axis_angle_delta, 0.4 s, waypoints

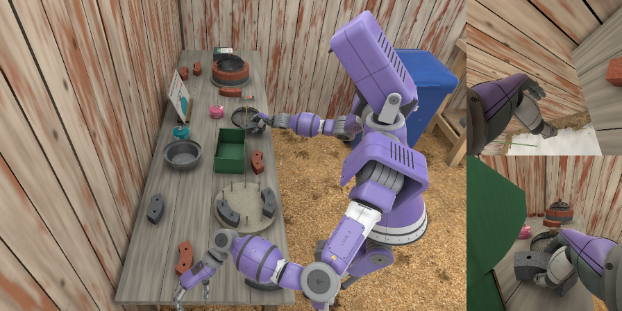R 563 -465 53, 60 11 -79, 45 -86 23, 39, tips 16 18 124, 21 73 125, 3 71 125, -13 68 121. L 459 513 104, -13 38 -91, -75 -64 -16, 69, tips 15 -5 124, 21 -89 126, 4 -89 125, -12 -89 122. Base. Camera 196 895 1109, 25 -70 -67, -94 -34 1

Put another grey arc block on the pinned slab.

right position: -6.5 1.2 2.8; rotation: 0.09 -0.11 -0.99 1.0; gripper: 2.5; thumb: 0.2 4.1 -1.5; index: -0.1 -2.3 -0.6; middle: 0.1 -1.1 -0.3; ring: 0.0 -0.5 -0.1
left position: -0.1 0.0 0.0; gripper: 6.9; thumb: 0.0 0.0 0.0; index: 0.0 0.0 0.0; middle: 0.0 0.0 0.0; ring: 0.0 0.0 0.0
base: 0.0 0.0 0.0
